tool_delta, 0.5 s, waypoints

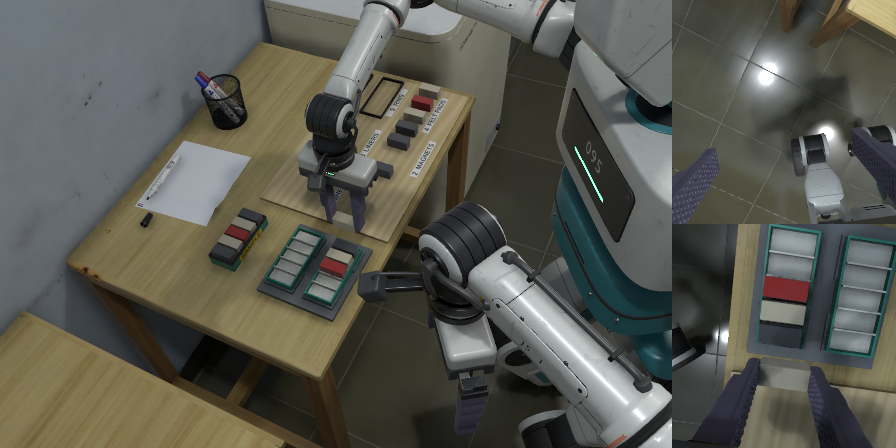R -80 943 747, 1 100 1, -89 0 46, 46. L 64 736 340, 0 100 0, -13 0 99, 128. Base. Camera 1036, -8 79 61, 99 10 0

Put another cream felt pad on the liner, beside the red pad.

R595491510500501499498 L500500500500500500500 B500500500
